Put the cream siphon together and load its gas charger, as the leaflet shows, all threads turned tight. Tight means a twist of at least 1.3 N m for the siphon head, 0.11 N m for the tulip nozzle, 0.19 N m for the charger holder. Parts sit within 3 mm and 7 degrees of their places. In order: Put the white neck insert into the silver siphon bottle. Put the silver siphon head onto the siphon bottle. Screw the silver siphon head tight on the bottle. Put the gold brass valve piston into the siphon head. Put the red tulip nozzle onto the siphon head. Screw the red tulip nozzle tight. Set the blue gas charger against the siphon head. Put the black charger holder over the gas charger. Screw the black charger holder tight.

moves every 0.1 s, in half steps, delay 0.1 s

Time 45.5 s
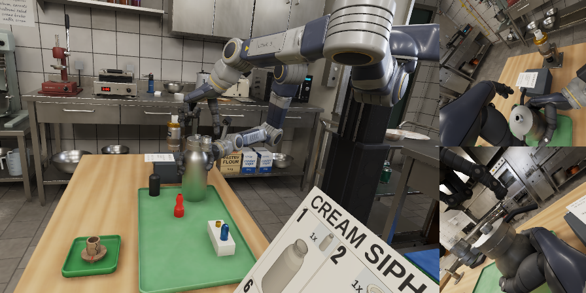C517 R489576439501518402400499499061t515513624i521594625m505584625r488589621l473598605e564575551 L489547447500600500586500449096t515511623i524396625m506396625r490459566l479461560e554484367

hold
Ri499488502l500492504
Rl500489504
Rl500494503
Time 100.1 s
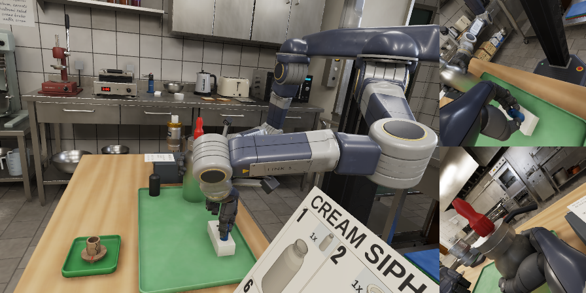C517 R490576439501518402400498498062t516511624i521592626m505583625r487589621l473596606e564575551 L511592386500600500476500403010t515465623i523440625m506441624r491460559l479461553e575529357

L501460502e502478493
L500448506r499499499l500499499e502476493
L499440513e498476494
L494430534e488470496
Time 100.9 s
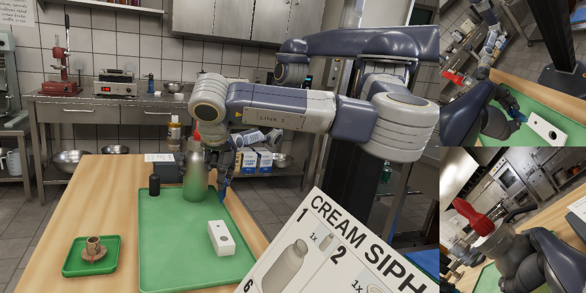C517 R490576439501518402400498498061t516512624i521593626m505583625r487589621l473596606e564575551 L507566398500600500476500403010t515465624i523440625m506441624r490457556l478458551e571518355

L480426578e456468519
L479430580e453462522
Re496500501 L477432583
L476432584
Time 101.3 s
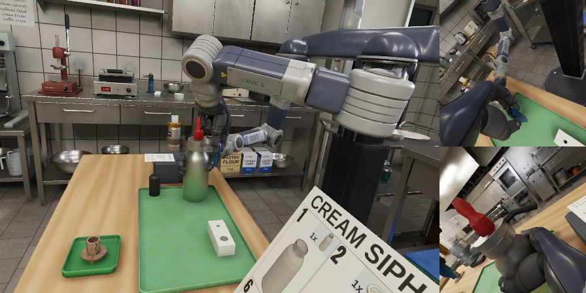C517 R490576439501518402400498498061t516512624i521593626m505583625r487589621l473596606e564576550 L502550416500600499476500403010t515465624i523440625m506441624r490457556l478458551e561510359

Rt498524498m500498499 L477438581t501487496m500504498
L482454566
L488468549
L495484527i499507498
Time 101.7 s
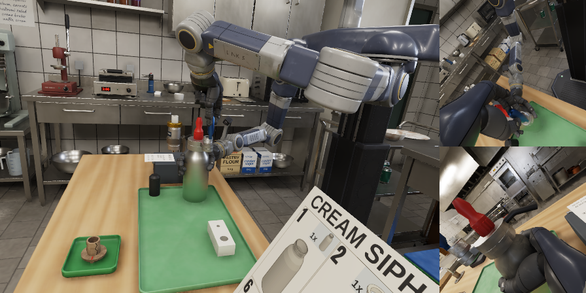C517 R490576439501518402400498498062t516511624i521593626m505583624r487589621l473596607e564575551 L497538431500600499476500403010t515465624i523440625m506441624r490457556l478458551e550503367

hold
hold
hold
hold
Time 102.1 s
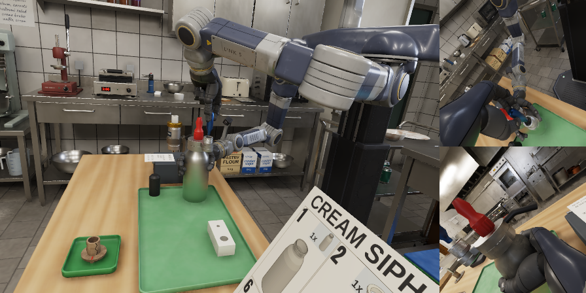C517 R490576439501518402400498498062t516511624i521593626m505583624r487589621l473596607e563575551 L496537434500600500476500403010t515465624i524439625m506440624r490457556l478458551e548502368

Lt502488496
L502500499
hold
L502500499t502489496
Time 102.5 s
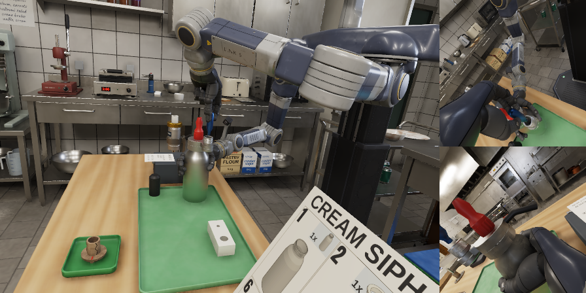C517 R490576439501518402400498498062t516511624i521593626m505583624r487589621l473596607e563575551 L496537433500600500476500403010t515465624i524439625m506440624r490457556l478458551e548502368

hold
hold
L501500497506500500500t502487496i499508497m500505498
L500502496512500498500t502486495i499509497
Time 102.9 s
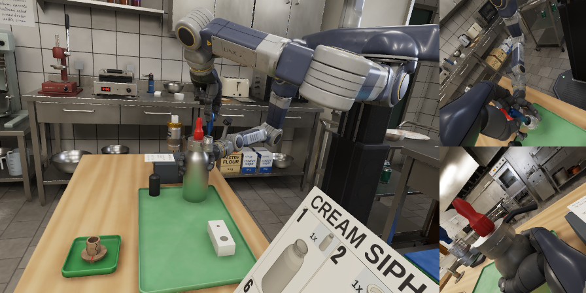C517 R490576439501518402400498498062t516511624i521593626m505583624r487589621l473596607e563575551 L496537433500600500476500403010t515465624i524439625m506440624r490457556l478458551e549502368

L500508494512500498500t502485495i498510497m500507498
L499514496508500499500e505516496
L500524500i498509497e505510496
L503532501502500499500
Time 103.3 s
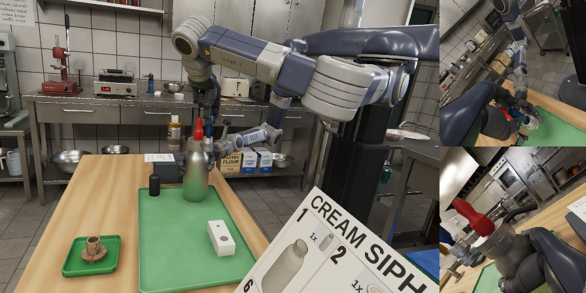C517 R490576439501518402400498498062t516511624i521593626m505583624r487589621l473596607e563575551 L496539432501600508476508403010t515465624i524440625m506441625r490457556l478458551e550506367

L503530501t502487496i499508497m500505498
L502524499t502491497i499506498m500503498
L503514501t501497499i499502499m500501499
Lt500501500i500499500m500499500
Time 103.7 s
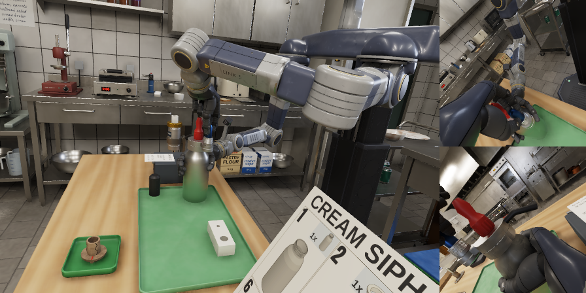C517 R490576439501518402400498498062t516511624i521593626m505583624r487589621l473596607e564575551 L496546432502600509476509403010t515466624i524440625m506441624r490457556l478458551e551509367

Lt500502500i500498500m500498500
Lt500503500i500497500m500497500
Lt500504500i500496500m500496500
Lt500505500i500494500m500494501r500502504l501502502
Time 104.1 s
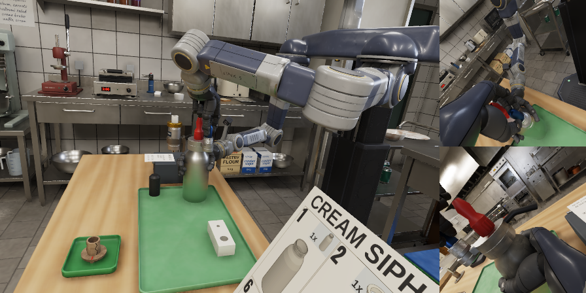C517 R490576439501518402400498498062t516511624i521593626m505583624r487589621l473596607e564575551 L496546433502600509476509403016t515469624i524437625m506438624r490457556l478458551e551510367

Lt500505500m500495501r500501504l500501503
Lr500502507l500502506
Lm500498500r500500504
Lr500500503l500500503
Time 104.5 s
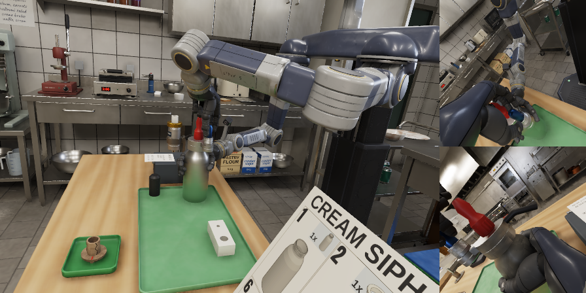C517 R490576439501518402400498498062t516511624i521593626m505583624r487589621l473596607e564575551 L496546433502600509476509403027t515474624i524432625m506433625r490459562l478460556e551510367

Lr500500502l501500502
Lr500500502
hold
Lr500501501l500500501
L500494500r500501501
L500472500
L501452502500496500500t500505500i500495500m500495500
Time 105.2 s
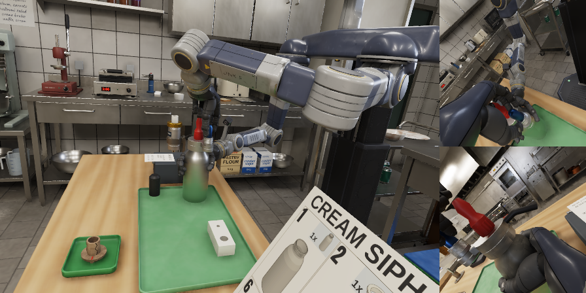C517 R490576439501518402400498498062t516511624i521593626m505583624r487589621l473596607e564575551 L496545432502600509476509403028t515475624i524432625m506432625r490460565l479461559e550510367

L491452505500482500500t500510500i500490500m500490500e501470497
L477462508498462501500e508470493
L458484513497438499500e515476488
L441506520497420499500e515484488
